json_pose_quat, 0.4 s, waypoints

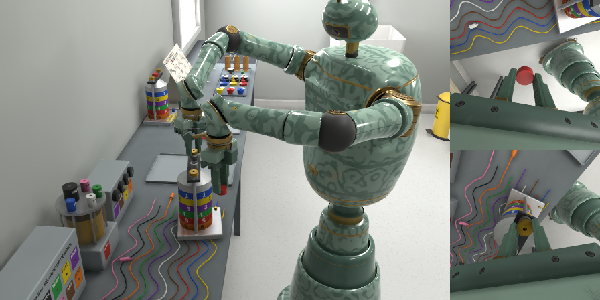R 526 -125 254, 0 1 -100, -93 -37 -1, 25. L 530 173 291, -1 2 -100, -76 -65 -1, 30. Base. Camera 846 1162 920, -28 -85 -45, -95 32 -1
{"right": {"position": [0.526, -0.125, 0.254], "rotation": [0.004, -0.828, 0.560, 0.000], "gripper": 0.025}, "left": {"position": [0.530, 0.173, 0.291], "rotation": [0.009, -0.908, 0.418, 0.009], "gripper": 0.030}, "base": [0.000, 0.000, 0.000]}

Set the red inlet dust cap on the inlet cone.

{"right": {"position": [0.527, -0.124, 0.253], "rotation": [0.007, -0.828, 0.560, 0.004], "gripper": 0.040}, "left": {"position": [0.531, 0.173, 0.291], "gripper": 0.000}}
